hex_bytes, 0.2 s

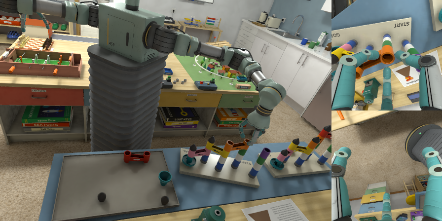R -709 409 1275, 0 100 0, 86 0 -51, 142, tips 0 -82 147, 71 41 147, -71 41 147. L 481 568 721, 0 100 1, 96 0 29, 38, tips 0 28 146, 24 -12 145, -23 -12 145. Base. Camera 777, 10 55 83, 98 -17 0

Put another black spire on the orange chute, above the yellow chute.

7FF8067FD8008008000008008008008008008008008008007CB5F67577FF803872B378008117FC8087EA8027EF7F47FF800800800
